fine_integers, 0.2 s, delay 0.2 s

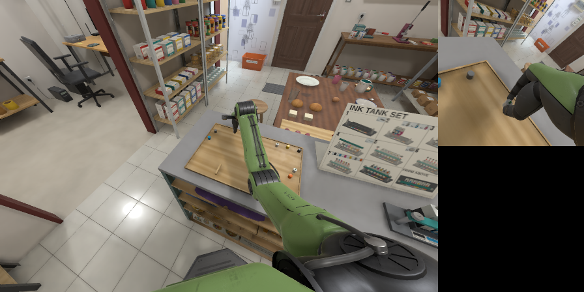R 685 -223 56, 1 0 -100, 98 -19 1, 4, tips 15 32 124, 16 58 126, 6 44 72, -10 40 64. Base. Camera 127 -17 584, 65 -14 -75, -21 -98 0
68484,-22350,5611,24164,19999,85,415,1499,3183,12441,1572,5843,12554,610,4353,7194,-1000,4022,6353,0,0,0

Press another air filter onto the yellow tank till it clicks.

68388,-22489,5984,24243,19992,21,0,1505,3893,12238,1647,5298,12399,613,4369,6767,-1000,4024,6011,6,0,-1
